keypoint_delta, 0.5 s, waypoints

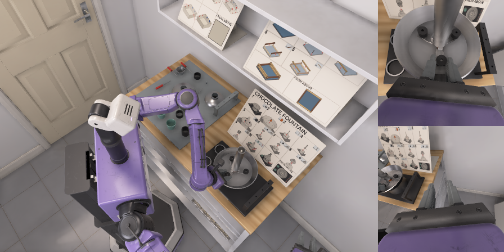R 431 1071 185, 40 53 75, 89 0 -46, 31. L 174 1211 488, 62 69 37, 52 0 -85, 28. Base. Camera 1325, 0 85 53, 100 0 0

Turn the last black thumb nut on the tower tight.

R499500500 L520500514500499501500499501 B500500500
